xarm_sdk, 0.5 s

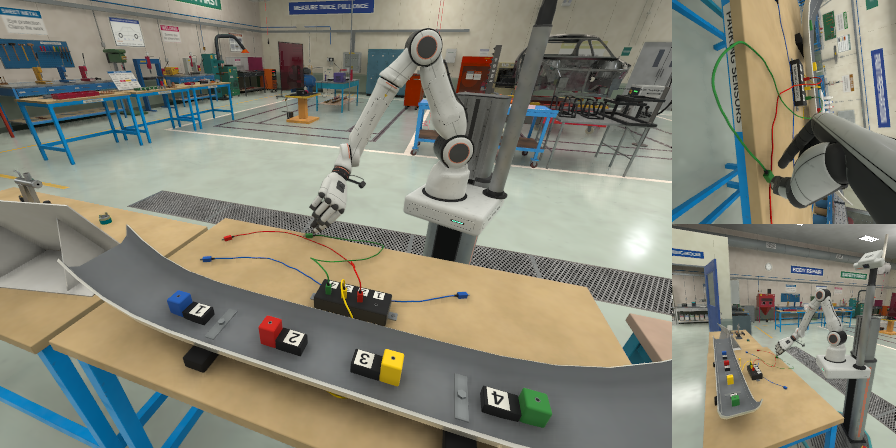R 500 -284 47, 49 -40 -77, 64 77 0, 5, tips 21 47 177, 22 86 178, 9 62 105, -14 57 94, -31 56 85. Base. Camera 1200 372 580, -68 -55 -48, -63 77 2
arm.set_servo_cartesian([500.4, -283.5, 46.5, -179.9, 39.3, 140.5])
arm.set_gripper_position(32)
arm.move_thumb(21.2, 47.5, 176.7)
arm.move_index(22.0, 85.9, 178.2)
arm.move_middle(9.2, 61.8, 105.0)
arm.move_ring(-13.9, 57.2, 93.9)
arm.move_little(-30.6, 55.6, 84.9)
base.move(0.0, 0.0, 0.0)

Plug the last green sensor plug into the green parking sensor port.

arm.set_servo_cartesian([511.7, -290.8, 18.3, -179.7, 39.4, 140.5])
arm.move_thumb(21.1, 47.6, 176.7)
arm.move_index(21.8, 85.7, 178.1)
arm.move_middle(9.2, 61.7, 105.0)
arm.move_ring(-13.9, 57.2, 94.0)
arm.move_little(-30.3, 55.6, 85.0)
base.move(0.0, -0.2, 0.0)
